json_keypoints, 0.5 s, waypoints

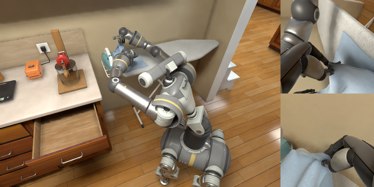R 856 -435 1008, 7 -8 -99, 65 -75 11, 0, tips 12 36 103, 18 48 106, 3 46 105, -10 41 102, -23 42 92. L 676 -302 989, 53 -42 -74, 59 81 -4, 0, tips 12 -31 104, 14 -45 106, 6 -37 53, -9 -36 47, -18 -35 43. Camera 137 764 1768, 28 -65 -71, -92 -40 0
{"right": {"points": [848.2, -425.1, 1127.8, 850.0, -427.6, 1007.4, 862.9, -442.7, 1009.6], "thumb": [12.5, 36.1, 103.1], "index": [18.4, 47.6, 105.7], "middle": [3.3, 45.9, 104.8], "ring": [-10.3, 40.6, 102.0], "little": [-23.1, 42.4, 92.0]}, "left": {"points": [612.6, -251.8, 1078.5, 681.5, -293.6, 989.0, 669.8, -309.8, 989.8], "thumb": [11.8, -31.0, 104.0], "index": [13.7, -45.1, 105.6], "middle": [5.6, -37.4, 52.7], "ring": [-8.8, -35.7, 47.2], "little": [-18.4, -34.8, 42.9]}}

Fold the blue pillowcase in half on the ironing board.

{"right": {"points": [796.6, -489.7, 1068.7, 798.6, -491.3, 948.3, 813.0, -505.1, 950.4], "thumb": [14.8, 52.7, 95.0], "index": [16.8, 35.3, 101.0], "middle": [3.7, 41.2, 102.7], "little": [-23.0, 42.8, 92.0]}, "left": {"points": [579.6, -292.8, 1027.7, 643.2, -341.6, 937.9, 629.9, -356.6, 938.9], "thumb": [14.8, -47.9, 97.5], "index": [17.5, -26.8, 97.4], "middle": [5.5, -36.9, 53.3], "ring": [-8.5, -35.5, 47.3], "little": [-18.0, -34.8, 42.8]}}
